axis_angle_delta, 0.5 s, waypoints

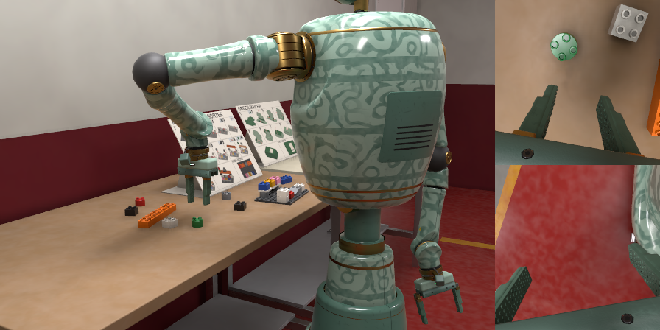R -33 -310 538, -26 -14 -96, 30 93 -21, 110. L 289 363 924, -1 0 -100, 87 50 -1, 45. Base. Camera -1037 937 1301, 86 -48 -19, -49 -87 -1

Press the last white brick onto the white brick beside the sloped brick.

right position: 0.0 0.0 0.0
left position: -1.0 8.8 -0.4; rotation: 0.06 0.06 -1.00 2.1
